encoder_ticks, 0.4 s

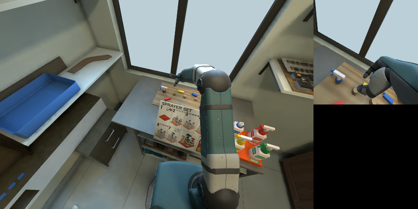R joints -11 49 80 10 27, 754 170 173, 6 29 -95, 98 -17 1, 13, tips 15 27 124, 15 67 125, 6 44 74. Torso joints 641. Base. Camera 14 187 825, 60 11 -79, 19 -98 0
1918,2603,2960,2166,2357,13,15,27,124,15,67,125,6,44,74,641,0,0,2048

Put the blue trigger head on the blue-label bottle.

1864,2774,2738,2202,2419,14,15,26,124,15,67,125,6,44,74,641,0,0,2048
